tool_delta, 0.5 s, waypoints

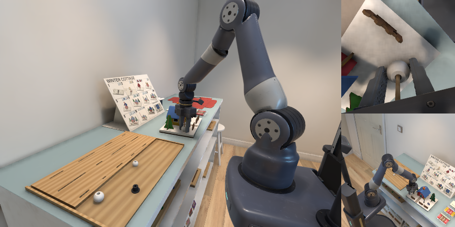R 80 324 782, 0 100 0, 61 0 -79, 35. Base. Camera 356, 1 30 95, 100 -3 0

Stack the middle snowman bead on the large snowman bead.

R500500484500499499506 B500500500
